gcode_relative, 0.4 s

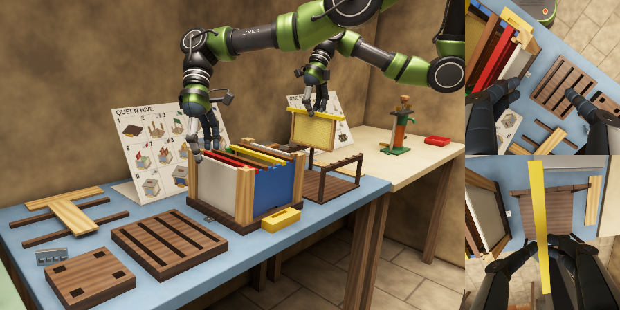R 436 -217 268, -5 -8 -100, -55 -83 9, 10, tips 0 -14 145, 12 14 146, -12 13 147. L 672 173 223, -16 -6 -99, 4 100 -7, 70, tips 0 44 145, 12 -43 147, -12 -43 147. Base. Camera 427 930 455, 22 -93 -29, -97 -24 3

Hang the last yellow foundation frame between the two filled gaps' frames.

T1 G91 G1 X29.0 Y30.6 Z15.2 A0.0 B0.0 C0.0 S0.0
T2 G91 G1 X0.0 Y0.0 Z0.0 A0.0 B0.0 C0.0 S70.2
